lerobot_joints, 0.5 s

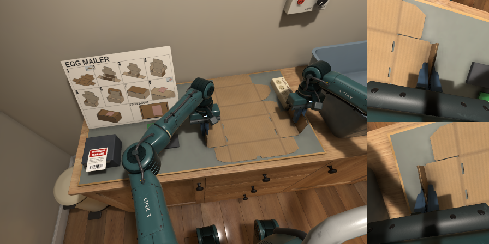R joints 85 35 -89 64 -86 100 -152, 533 -268 48, -26 -1 -97, -2 100 0, 2. L joints 84 18 -85 62 94 -100 46, 525 108 48, -26 -1 -97, -2 100 -1, 2. Torso joints 291. Base. Camera 163 174 718, 53 2 -85, -10 -99 -8
{"right_j1.pos": 85.3, "right_j2.pos": 35.4, "right_j3.pos": -88.7, "right_j4.pos": 64.0, "right_j5.pos": -86.0, "right_j6.pos": 100.2, "right_j7.pos": -152.0, "right_grip.pos": 2, "left_j1.pos": 83.6, "left_j2.pos": 17.7, "left_j3.pos": -85.4, "left_j4.pos": 61.9, "left_j5.pos": 94.4, "left_j6.pos": -99.8, "left_j7.pos": 46.1, "left_grip.pos": 2, "t1.pos": 291.1, "forward.pos": 0.0, "left.pos": 0.0, "turn_left.pos": 0.0}

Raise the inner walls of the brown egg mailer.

{"right_j1.pos": 86.0, "right_j2.pos": 49.7, "right_j3.pos": -86.9, "right_j4.pos": 91.7, "right_j5.pos": -95.2, "right_j6.pos": 87.1, "right_j7.pos": -138.9, "right_grip.pos": 3, "left_j1.pos": 85.3, "left_j2.pos": 28.5, "left_j3.pos": -85.7, "left_j4.pos": 89.3, "left_j5.pos": 82.5, "left_j6.pos": -89.6, "left_j7.pos": 61.6, "left_grip.pos": 3, "t1.pos": 291.0, "forward.pos": -0.1, "left.pos": 0.2, "turn_left.pos": 0.0}
